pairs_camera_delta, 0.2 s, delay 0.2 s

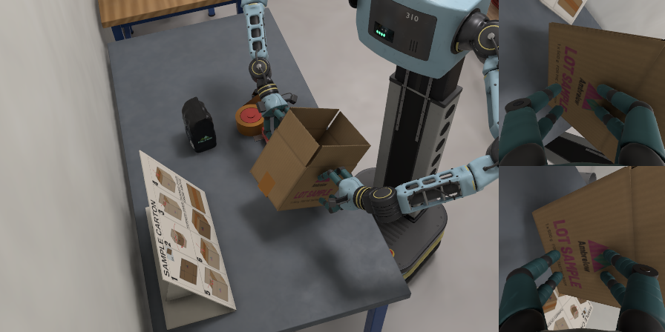R 106 -85 1652, 33 93 -16, 43 -30 -85, 59, tips 18 -38 131, 19 37 131, -19 36 131, -19 -38 131. L 214 57 1529, -53 -17 83, -9 -96 -25, 48, tips 18 28 129, 19 -36 131, -19 -36 131, -19 27 129. Base. Camera 2192, -7 -63 -77

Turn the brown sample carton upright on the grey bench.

R: position x=+0 y=+27 z=+36 rotation rx=+16.6 ry=+8.1 rz=-6.8 grip=+7 thumb thumb_x=+1 thumb_y=+1 thumb_z=+0 index index_x=+0 index_y=+6 index_z=+0 middle middle_x=+0 middle_y=+14 middle_z=+0 ring ring_x=+0 ring_y=-1 ring_z=+0 | L: position x=+0 y=+23 z=+34 rotation rx=+1.8 ry=+14.0 rz=-14.0 grip=+9 thumb thumb_x=+0 thumb_y=+9 thumb_z=+1 index index_x=+0 index_y=+0 index_z=+0 middle middle_x=+0 middle_y=+0 middle_z=+0 ring ring_x=+0 ring_y=+9 ring_z=+2 | base forward=+0 left=+0 turn_left=+0.0
